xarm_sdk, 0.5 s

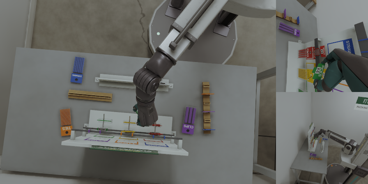R 676 -145 989, 29 -35 -89, 60 79 -12, 28, tips 14 13 122, 15 78 123, 7 33 70, -8 29 65, -17 31 56. Base. Camera 689 -154 2066, -9 -3 -99, -35 94 0
arm.set_servo_cartesian([676.0, -144.8, 988.5, -172.3, 26.4, 146.5])
arm.set_gripper_position(254)
arm.move_thumb(13.9, 12.6, 122.2)
arm.move_index(14.8, 78.3, 123.1)
arm.move_middle(6.9, 32.7, 69.9)
arm.move_ring(-8.2, 28.7, 64.8)
arm.move_little(-16.7, 30.7, 56.2)
base.move(0.0, 0.0, 0.0)

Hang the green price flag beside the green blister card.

arm.set_servo_cartesian([701.1, -200.1, 992.8, -176.6, 30.7, 164.8])
arm.set_gripper_position(114)
arm.move_thumb(14.8, 24.6, 120.3)
arm.move_index(16.1, 64.0, 122.0)
arm.move_middle(6.9, 32.7, 69.6)
arm.move_ring(-8.5, 28.9, 63.6)
arm.move_little(-15.9, 30.8, 57.5)
base.move(-0.1, 0.0, 0.0)
